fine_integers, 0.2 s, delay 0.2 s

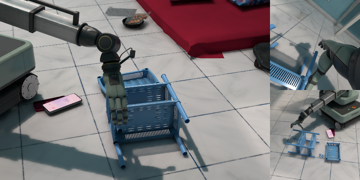R 74 -781 196, 7 5 -100, -77 -64 -8, 96, tips 14 -36 108, 21 129 107, 4 128 109, -12 126 108. Camera -938 -1420 989, 75 42 -51, 49 -87 -1
7392,-78132,19615,-27800,13037,-668,9600,1420,-3580,10751,2100,12936,10694,364,12817,10950,-1226,12604,10793

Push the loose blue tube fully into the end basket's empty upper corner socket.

7224,-78172,18903,-27727,13155,-548,9600,1542,-3599,10639,2092,12990,10637,372,13039,10854,-1249,13126,10453
